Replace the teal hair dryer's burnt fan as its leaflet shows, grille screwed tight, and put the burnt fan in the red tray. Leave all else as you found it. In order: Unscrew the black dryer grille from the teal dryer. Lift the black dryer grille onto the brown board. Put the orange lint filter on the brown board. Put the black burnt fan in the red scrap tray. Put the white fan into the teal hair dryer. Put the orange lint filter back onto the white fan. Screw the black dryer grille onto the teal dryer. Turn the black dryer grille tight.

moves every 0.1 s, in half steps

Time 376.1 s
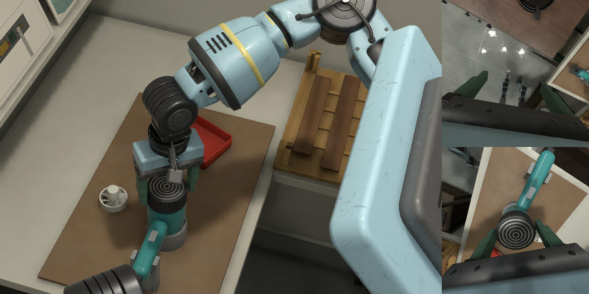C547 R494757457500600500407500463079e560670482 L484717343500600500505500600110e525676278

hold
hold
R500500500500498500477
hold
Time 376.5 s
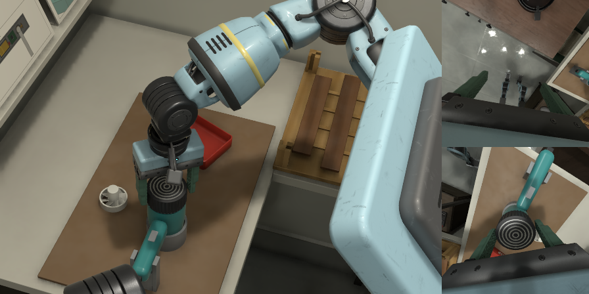C547 R494757457500600500407500463079e560670482 L484717343500600500505500600110e525676278

hold
hold
hold
hold
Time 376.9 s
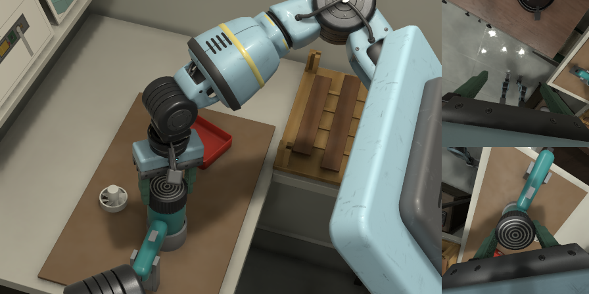C547 R494757457500600500407500463070e560670482 L484717343500600500505500600110e525676278

hold
hold
R500500500500478500500
R500500500500436500500
R500500500500408500500
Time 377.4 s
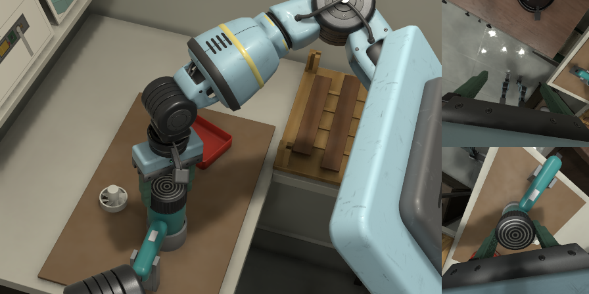C547 R494757457500600500418500443070e560671483 L484717343500600500505500600110e525676278

R500500500500398500500
R500500500500396500500
R500500500502396501500
R500500500502396501500
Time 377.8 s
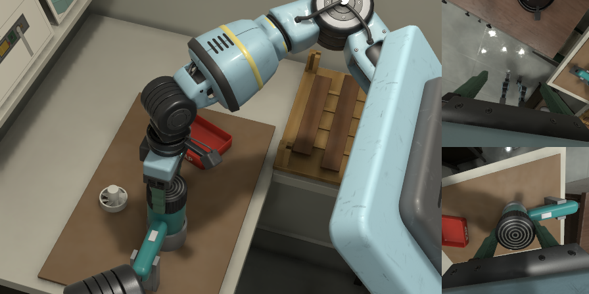C547 R494757457500600500480500402070e560675485 L484717343500600500505500600110e525676278

R500500500499398502500
R500500500499398502500
R500500500501398503500
R500500500501396503500
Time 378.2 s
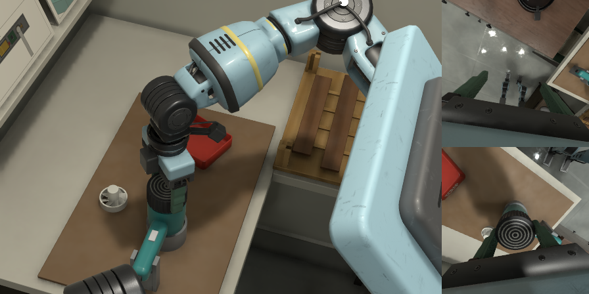C547 R494757457500600500554500416070e561678487 L484717343500600500505500600110e525676278

R500500500500396500500
R498500499499396502500
R500500500499398502500
R500500500499396502500
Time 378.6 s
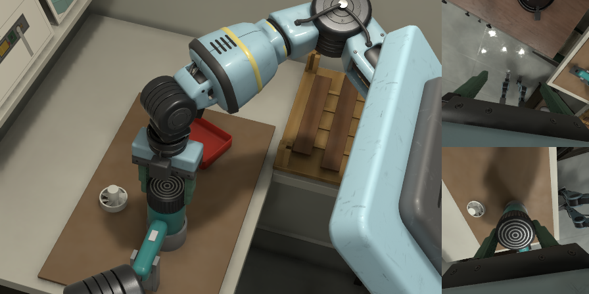C547 R494757457501600500598499478070e561680488 L484717343500600500505500600110e525676278

R500500500499396502500
R498500499499396502500
R499500497499398502500
R501500498499398502500
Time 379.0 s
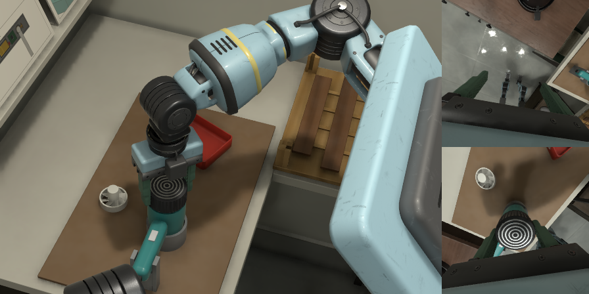C547 R494757457501600501585499553070e561682489 L484717343500600500505500600110e525676278

R501500498499396502500
R500500500499396502500
R500500500497396501500e505514508
R498500499497420501500
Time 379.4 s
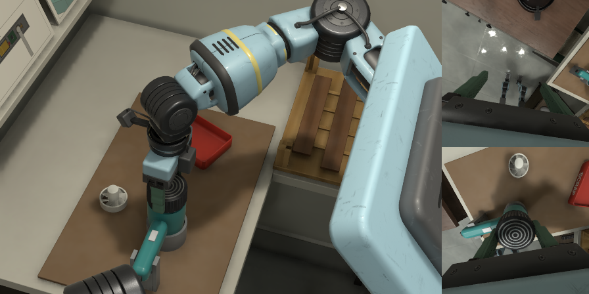C547 R494756457500600501523499597070e561684490 L484718343500600500505500600110e525676278

R499500497497462501500
hold
hold
R500500500497500501500
R500500500497500501510
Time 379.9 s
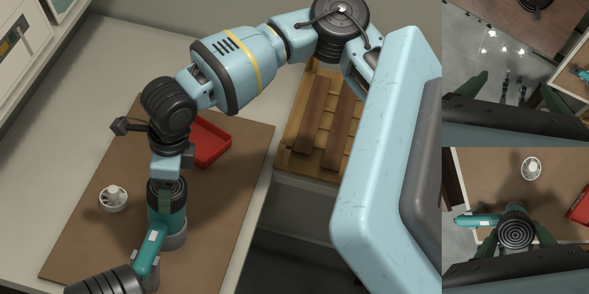C547 R494756457500600501507499600070e561685490 L484717343500600500505500600110e525676278

hold
hold
hold
R500500500500522500500
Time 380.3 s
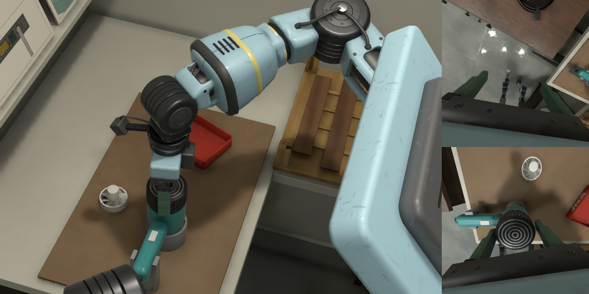C547 R494756457500600500507500600080e561685490 L484717343500600500505500600110e525676278

R500500500500564500500
R500500500500592500500
R500500500500600500500e501494498
R501500498498602499500
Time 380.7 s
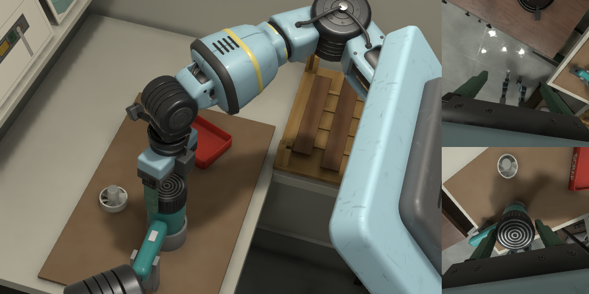C547 R494756457500600500562500579080e561683489 L484718343500600500505500600110e525676278

R500500500498602499500
R500500500500602500500
R500500500500602500500e499494497
R500500500498600499500
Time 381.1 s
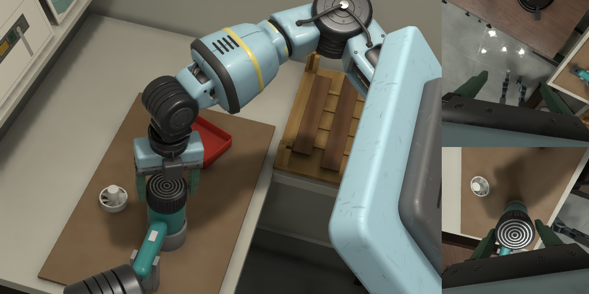C547 R494757456499600500599500514080e561682489 L484717343500600500505500600110e525676278

R500500500498602499500
R500500500501602498500
R500500500501602498500
R500500500498602499500
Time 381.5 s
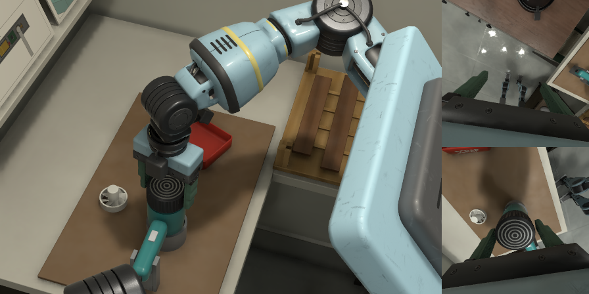C547 R494757457500600500581500442080e561679487 L484717343500600500505500600110e525676278

R500500500498602499500e501494498
R499500502500602500500
R500500500500600500500
R501500498500600500500
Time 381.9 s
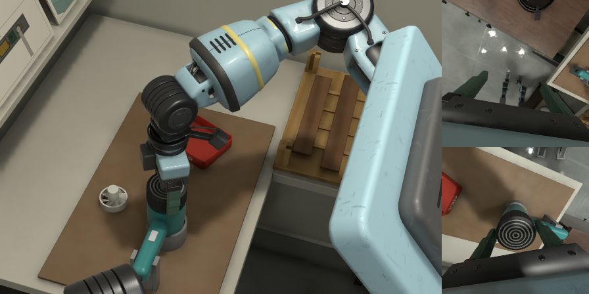C547 R494757457500600500518500402080e561677486 L484717343500600500505500600110e525676278

R500500500498602499500
R499500502498602499500
R500500500500602500500
R500498500500600500500
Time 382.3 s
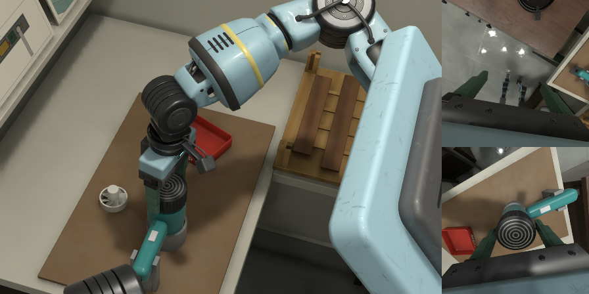C547 R494757457500600500444500417080e560673484 L484718343500600500505500600110e525676278

R500500500498602499500
R500500500500578500500
R500500500500538500500
hold
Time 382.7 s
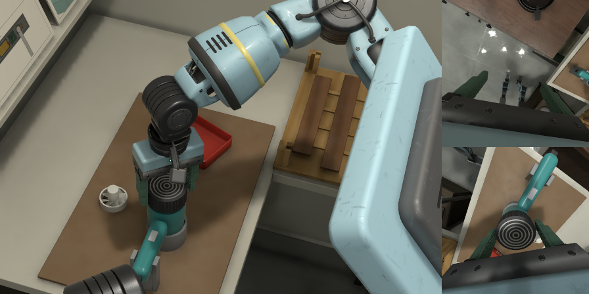C547 R494756457500600500409500458080e560670482 L484717343500600500505500600110e525676278

hold
hold
R500500500500500500476
hold
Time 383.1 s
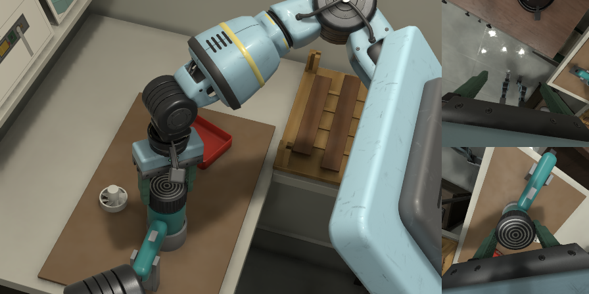C547 R494756457500600500409500458071e560670482 L484717343500600500505500600110e525676278

hold
hold
R500500500500476500500
R500500500500436500500
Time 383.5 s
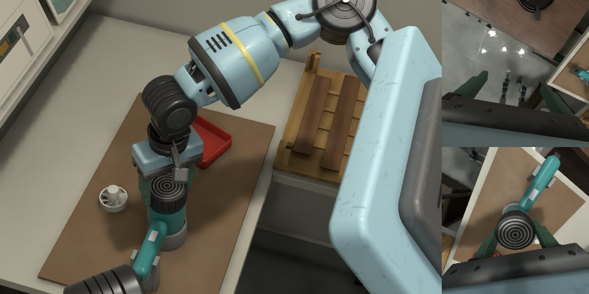C547 R494756457500600500416500446070e560670482 L484717343500600500505500600110e525676278

R500500500500408500500
R502500501500398500500
R500498500502396501500
R501498498502398501500
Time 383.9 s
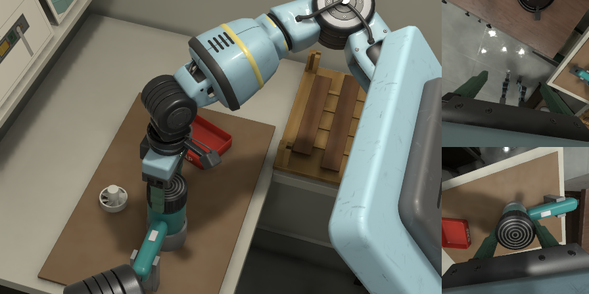C547 R494756457500600500475500403070e560674485 L484717343500600500505500600110e525676278

R500498500502396501500
R500498500500396500500
R500498500500396500500
R500498500500396500500
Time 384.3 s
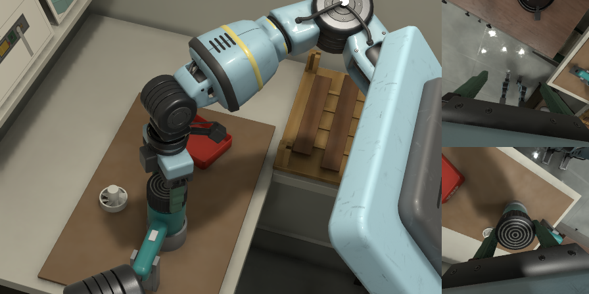C547 R494756457500600500551500414070e561677487 L484718343500600500505500600110e525676278

R501498498499396502500
R501498498499396502500
R501498498499398502500
R500498500499398502500
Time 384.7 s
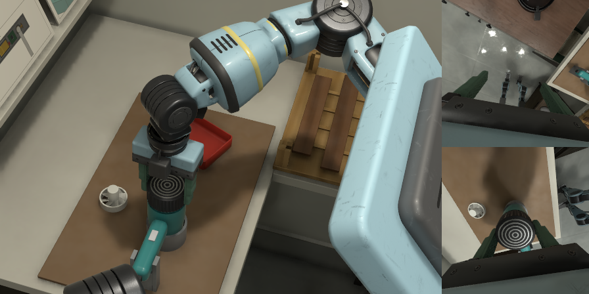C547 R494756457500600500596500474070e561680488 L484717343500600500505500600110e525676278

R500498500499396502500
R498498499499396502500
R498498499499396502500
R499498497499398502500
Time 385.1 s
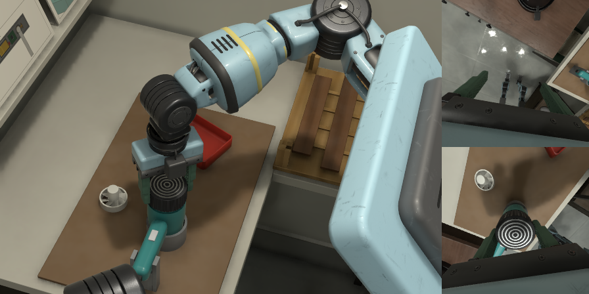C547 R494756457501600500587499549070e561682489 L484717343500600500505500600110e525676278

R501498498499398502500
R501498498499396502500e505514508
R498496499499396502500
R498496499499398502500
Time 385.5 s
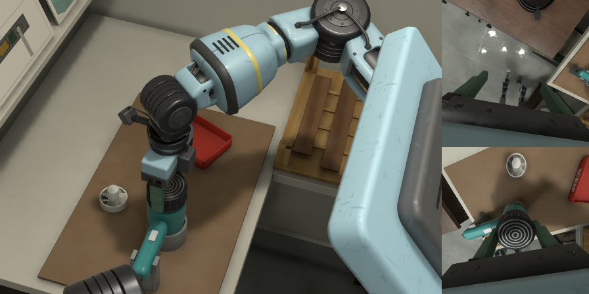C547 R494756457501600501528499596070e561684490 L484718343500600500505500600110e525676278

R498496499499420502500
R501498498499460502500
hold
hold
hold
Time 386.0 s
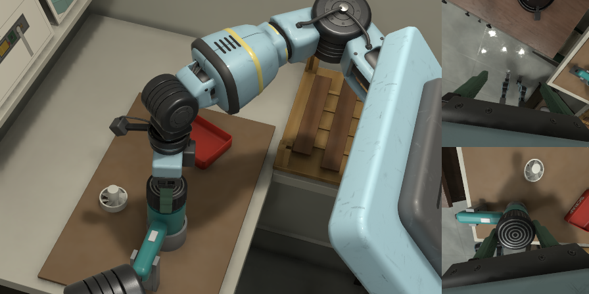C547 R494755456500600500501500600070e562685490 L484717343500600500505500600110e525676278

R500478500500502500500
R501456503500506500500
R500446507500518500500
R501452517498528499500
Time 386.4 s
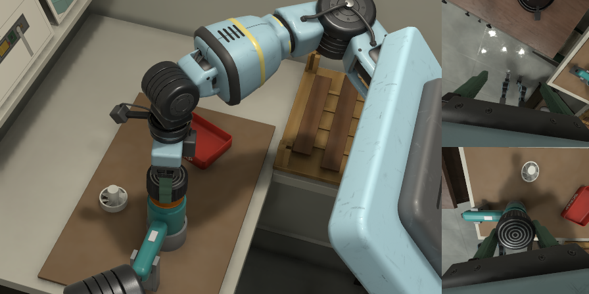C547 R494748457500600500507500600070e563682490 L484717343500600500505500600110e525676278

R499464532498534499500
R499478548500536500500
R499496556501536498500
R500510554500536500500
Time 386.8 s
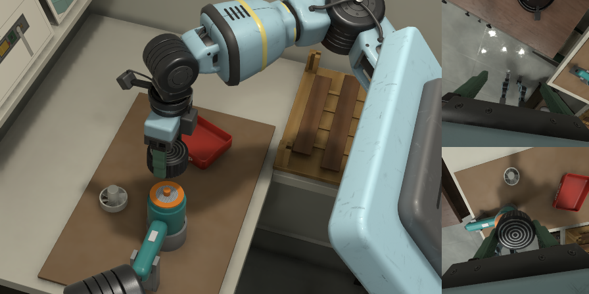C547 R494743466500600500533500594070e566681492 L484717343500600500505500600110e525676278

R499524551500536500500e511520513
R499534548500534500500
R498542541500534500500
R498546534502536501500
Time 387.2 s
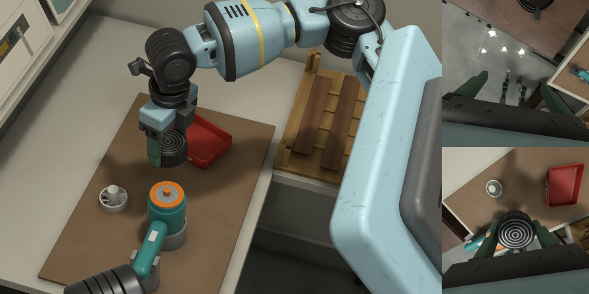C547 R494750477500600499557500582070e568685494 L484718343500600500505500600110e525676278

R500550528502536501500
R500552523500534500500
R499556521500534500500
R499556518500536500500
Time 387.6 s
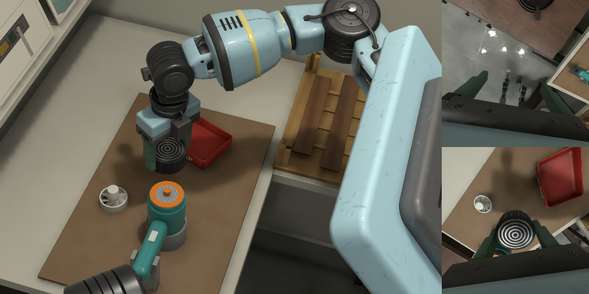C547 R494761482500600500577500564070e567689495 L484717343500600500505500600110e525676278

R500558512500536500500
R499556509500534500500
R499556506500534500500
R500558504500536500500
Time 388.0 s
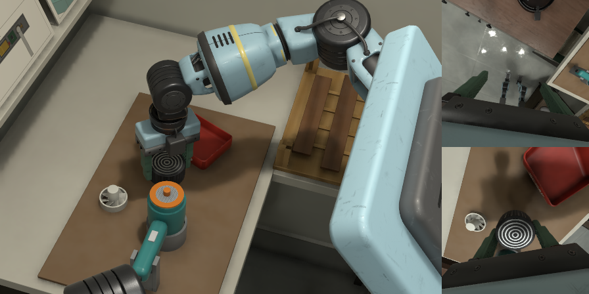C547 R494774485500600500591500541070e565693494 L484717343500600500505500600110e525676278

R501552503500532500500
R499544502499526502500
R500534500499514502500
R500524500500504500500
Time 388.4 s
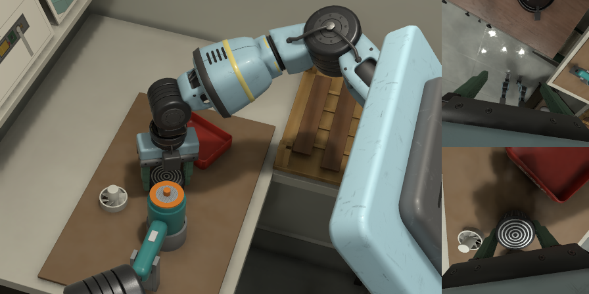C547 R494784485500600500597500523070e563696494 L484717343500600500505500600110e525676278

R500512500
hold
hold
R500500500
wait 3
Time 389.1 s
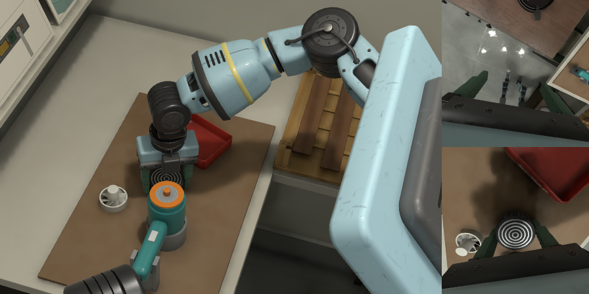C547 R494785485500600500597500523070e562696493 L484718343500600500505500600110e525676278

R500500500500500500516
hold
hold
hold
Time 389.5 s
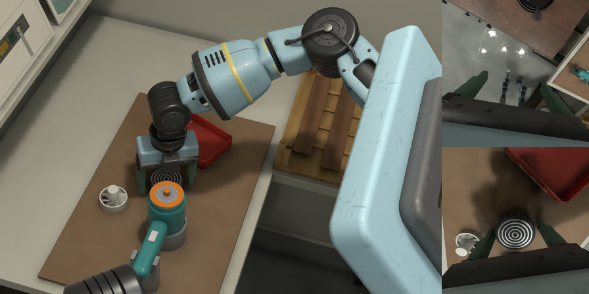C547 R494785485500600500597500523086e562696493 L484717343500600500505500600110e525676278

R500488500500498500500
R500458500500494500500
R501430498500488500500
R503414495500476500500
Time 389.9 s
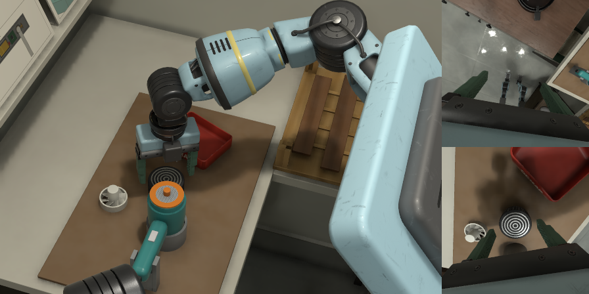C547 R494774485500600500595500530086e564693494 L484717343500600500505500600110e525676278

R503410490500466500500
R501410479500464500500
R499416467500464500500
R501428449501462498500
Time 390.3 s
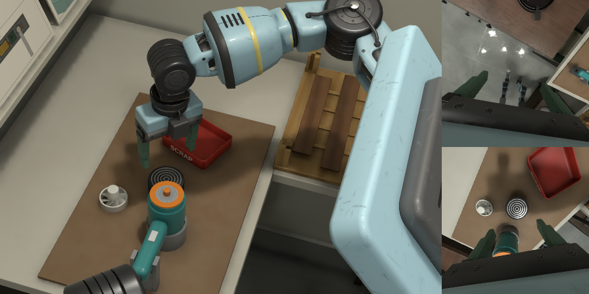C547 R494756479499600500584501555086e568687494 L484717343500600500505500600110e525676278

R502442436501462498500
R501462421500464500500
R500482416500466500500
R498498422500468500500
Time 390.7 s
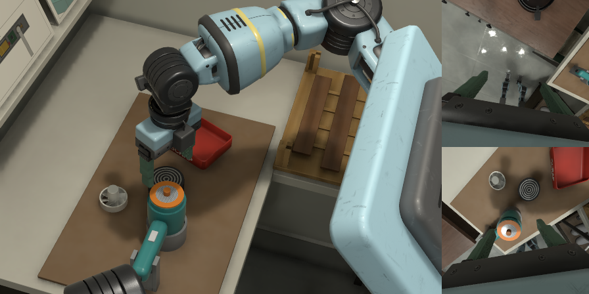C547 R494748462500600501566500575086e565681491 L484717343500600500505500600110e525676278

R500506442498476499500
R501506471
R500502493500498500500
hold
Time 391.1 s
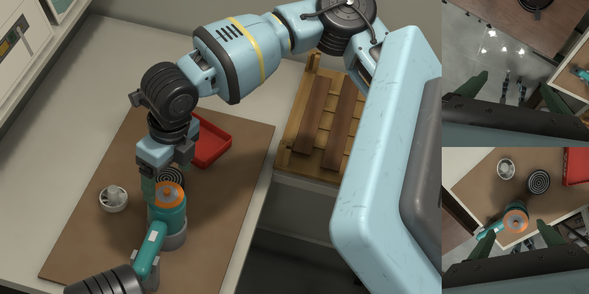C547 R494749456500600500560500580086e562680489 L484717343500600500505500600110e525676278

hold
R499508502500500500460
R499516502500500500460
R499520502500500500460
R500518500500500500460
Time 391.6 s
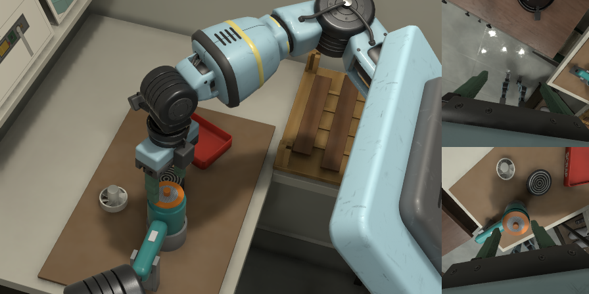C547 R494752457500600500559500580056e562681489 L484717343500600500505500600110e525676278

R500520500500500500470
R500518500
R500510500
hold
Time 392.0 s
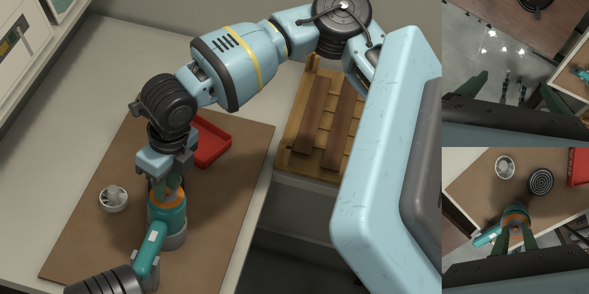C547 R494755457500600500559500580026e561682489 L484717343500600500505500600110e525676278

hold
R500500500500500500474
R500498500
R502484501498502499500e505500503
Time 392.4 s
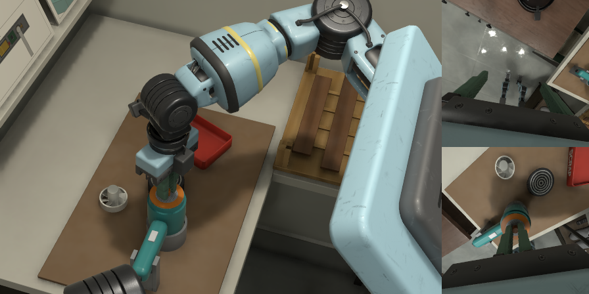C547 R494755457500600500559500580012e561682489 L484717343500600500505500600110e525676278

R504470505500504500500e512500507
R520466517500506500500e526500516
R541472532500510500500e549500527
R562486549500514500500e569514540
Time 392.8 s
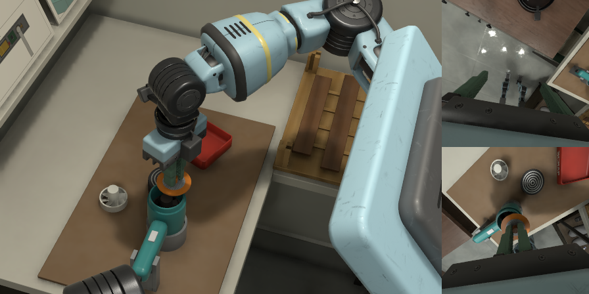C547 R498749460500600500564500577011e567682493 L484717343500600500505500600110e525676278

R573502558500516500500
R571526557500516500500
R563548550501516498500
R552568541501516498500
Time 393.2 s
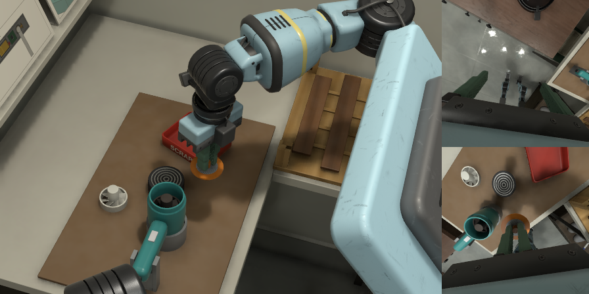C547 R513754472500600500572500569011e584691502 L484717343500600500505500600110e525676278

R540582531500516500500
R527592521500516500500
R517594515500516500500
R508586507500514500500
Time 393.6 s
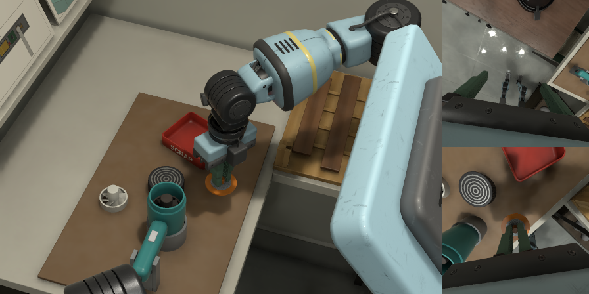C547 R520773478500600500580500560011e589698504 L484717343500600500505500600110e525676278

R503572502500512500500
R500548500500508500500
R500526500
R500512500
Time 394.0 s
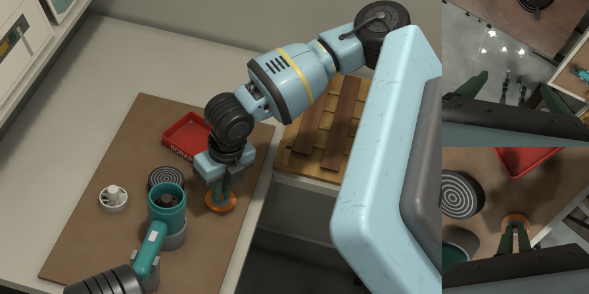C547 R520784478500600500584500555012e586699504 L484717343500600500505500600110e525676278

hold
hold
hold
R500500500
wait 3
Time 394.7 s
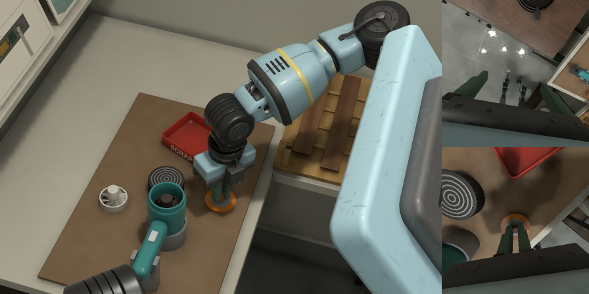C547 R520784478500600500584500555011e586699504 L484718343500600500505500600110e525676278

R500500500500500500516
hold
hold
hold
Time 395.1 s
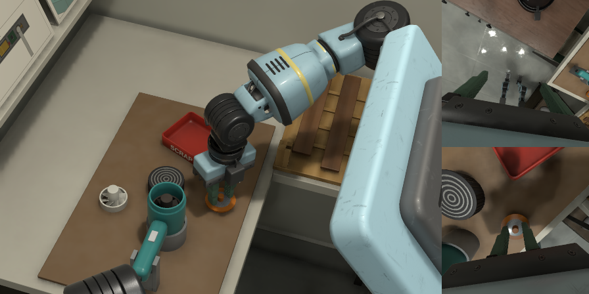C547 R520784478500600500584500555027e586699504 L484717343500600500505500600110e525676278

R500490500500498500500
R500464500500496500500
R497436498500492500500
R492416493500486500500
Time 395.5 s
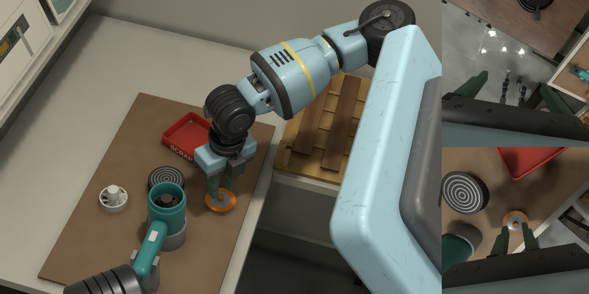C547 R520777478500600500582500558027e588698504 L484717343500600500505500600110e525676278

R484410488500482500500
R473414479500482500500
R461424467501482498500
R447438456501482498500
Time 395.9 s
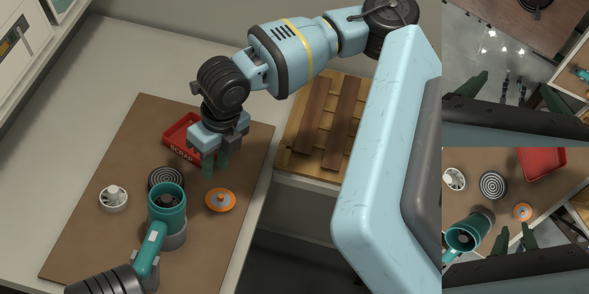C547 R514758473500600500573500568027e584691502 L484717343500600500505500600110e525676278

R435458449500482500500e429452466
R428476445500482500500e419466460
R431492444500484500500e423474458
R438504451497486501500
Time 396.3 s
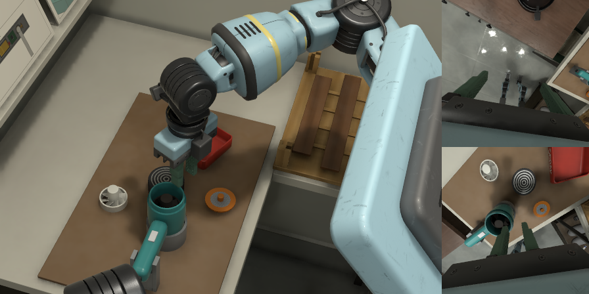C547 R500752461500600501564499577027e568682493 L484717343500600500505500600110e525676278

R455508466499490502500
R480504483500494500500
R494500494
hold
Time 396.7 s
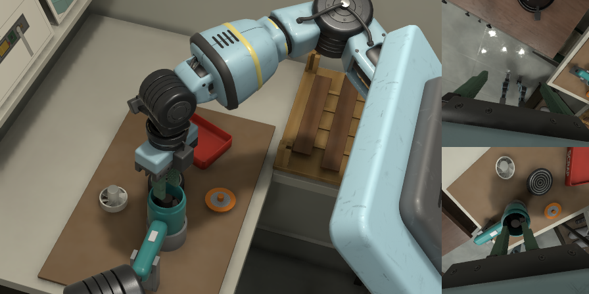C547 R494753456501600500559500580027e561681489 L484717343500600500505500600110e525676278

hold
R500512500
R500524500
R502530501
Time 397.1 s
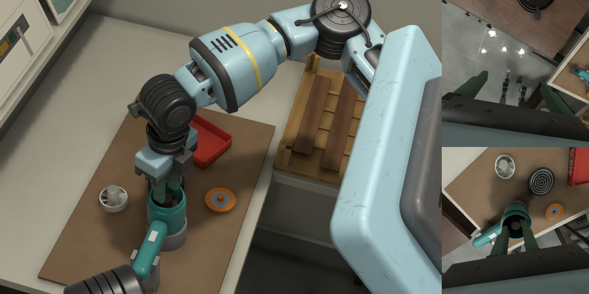C547 R494756456500600500560500580027e561682489 L484717343500600500505500600110e525676278

R500528500
R500526500
R500522500
R500512500
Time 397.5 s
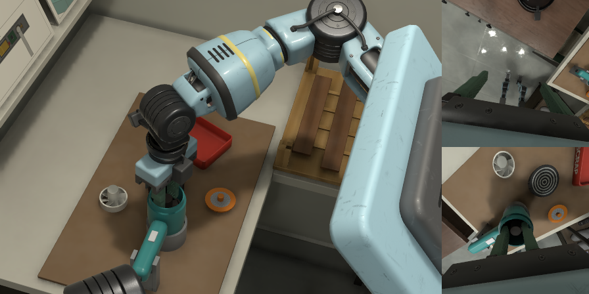C547 R494762456500600500560500580027e560684489 L484717343500600500505500600110e525676278

hold
hold
R500500500500500500481
hold
hold
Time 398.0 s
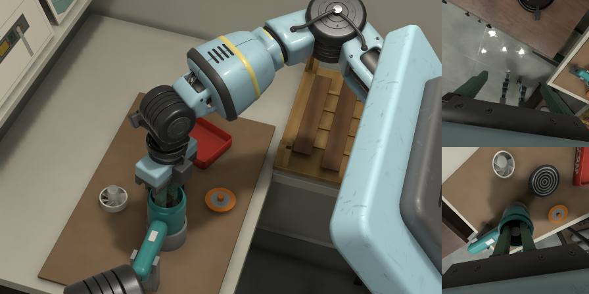C547 R494762456500600500560500580021e560684489 L484717343500600500505500600110e525676278

hold
R500496500
R500476500
R500452500
